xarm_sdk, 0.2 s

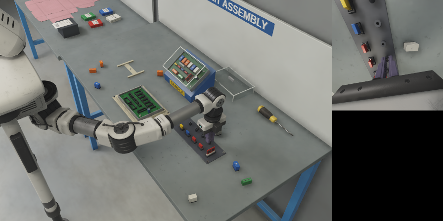R 773 -361 30, 0 -1 -100, 100 -1 0, 8. Base. Camera 122 -1035 1044, 40 62 -68, 83 -55 -1
arm.set_servo_cartesian([772.7, -360.6, 30.5, -179.7, 0.3, 89.6])
arm.set_gripper_position(62)
base.move(0.0, 0.0, 0.0)

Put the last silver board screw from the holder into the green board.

arm.set_servo_cartesian([772.1, -357.8, 55.4, -179.8, 0.4, 89.6])
arm.set_gripper_position(1)
base.move(0.2, 0.1, 0.0)
